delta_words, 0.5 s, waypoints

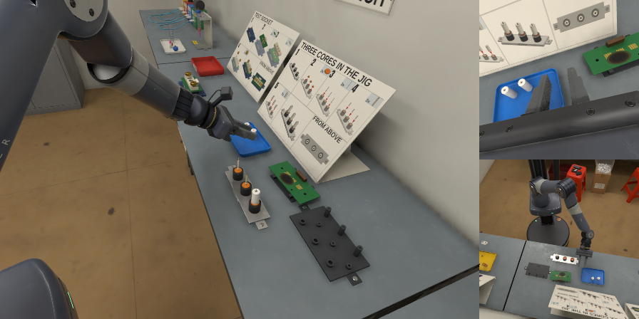R 40 411 610, 80 53 28, 33 0 -94, 28. Base. Camera 516, 2 64 77, 100 -3 0

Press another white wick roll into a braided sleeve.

R right 6 down 16 away 94 tipaway 0 B500500500
